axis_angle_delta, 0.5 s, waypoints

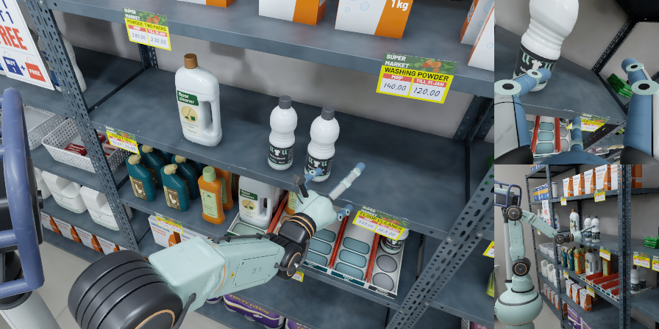R 498 -157 458, 97 -24 1, -24 -97 1, 126, tips 0 -52 146, 69 40 147, -70 40 147. Base. Camera -122 -197 1071, 66 29 -69, 40 -91 0

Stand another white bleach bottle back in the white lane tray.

position: -2.3 18.7 3.8; rotation: 0.07 0.05 -1.00 6.5; gripper: 12.6; thumb: 0.0 0.0 0.0; index: 0.0 0.0 0.0; middle: 0.0 0.0 0.0
base: 0.0 0.0 0.0
